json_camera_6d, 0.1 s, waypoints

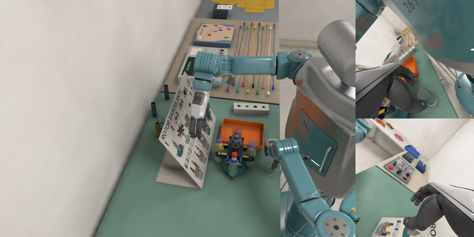R 76 36 1012, 6 73 68, -39 64 -66, 42, tips 15 18 124, 24 76 125, 6 75 125. L 368 162 1178, 6 71 71, 5 70 -71, 51, tips 15 -14 125, 24 -79 125, 7 -80 126. Base. Camera 1020, -6 -73 -68
{"right": {"position": [0.076, 0.036, 1.012], "rotation": [0.918, 0.225, -0.328, -0.393, 0.643, -0.657], "gripper": 0.042, "thumb": [0.015, 0.018, 0.124], "index": [0.024, 0.076, 0.125], "middle": [0.006, 0.075, 0.125]}, "left": {"position": [0.368, 0.162, 1.178], "rotation": [0.997, -0.076, -0.004, 0.051, 0.704, -0.708], "gripper": 0.051, "thumb": [0.015, -0.014, 0.125], "index": [0.024, -0.079, 0.125], "middle": [0.007, -0.080, 0.126]}, "base": [0.000, 0.000, 0.000]}

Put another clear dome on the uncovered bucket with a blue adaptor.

{"right": {"position": [0.073, 0.030, 1.003], "rotation": [0.918, 0.232, -0.322, -0.394, 0.641, -0.659], "gripper": 0.048, "thumb": [0.015, 0.014, 0.124], "index": [0.024, 0.080, 0.125], "middle": [0.006, 0.079, 0.125]}, "left": {"position": [0.368, 0.169, 1.183], "rotation": [0.997, -0.076, 0.004, 0.057, 0.705, -0.707], "gripper": 0.047, "thumb": [0.015, -0.018, 0.125], "index": [0.024, -0.078, 0.125], "middle": [0.007, -0.079, 0.126]}, "base": [0.000, 0.000, 0.000]}
